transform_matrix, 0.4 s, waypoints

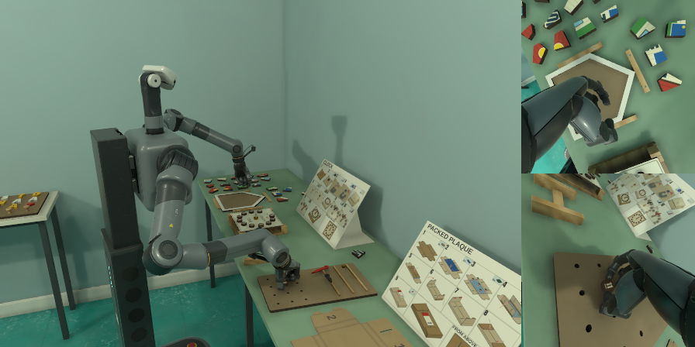R 357 -377 10, 1 -1 -100, 86 51 0, 11, tips 17 27 108, 26 65 109, 6 44 75, -13 40 67. L 601 355 107, 8 -70 -71, -8 -71 70, 14, tips 17 -25 107, 26 -68 109, 6 -44 74, -13 -40 67. Base. Camera -291 -1381 830, 46 83 -32, 87 -49 -2
right matrix: -0.508 0.861 0.005 0.357 0.861 0.508 -0.008 -0.377 -0.009 0.000 -1.000 0.010; gripper: 0.011; thumb: 0.017 0.027 0.108; index: 0.026 0.065 0.109; middle: 0.006 0.044 0.075; ring: -0.013 0.040 0.067
left matrix: 0.993 -0.084 0.078 0.601 -0.005 -0.710 -0.704 0.355 0.114 0.699 -0.705 0.107; gripper: 0.014; thumb: 0.017 -0.025 0.107; index: 0.026 -0.068 0.109; middle: 0.006 -0.044 0.074; ring: -0.013 -0.040 0.067
base: 0.000 0.000 0.000

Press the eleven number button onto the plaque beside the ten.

right matrix: -0.508 0.861 0.006 0.358 0.861 0.508 -0.009 -0.377 -0.010 0.001 -1.000 0.014; gripper: 0.000; thumb: 0.018 0.032 0.106; index: 0.026 0.059 0.106; middle: 0.006 0.044 0.072; ring: -0.013 0.040 0.064
left matrix: 0.993 -0.084 0.078 0.601 -0.005 -0.710 -0.704 0.355 0.114 0.699 -0.706 0.108; index: 0.026 -0.067 0.109
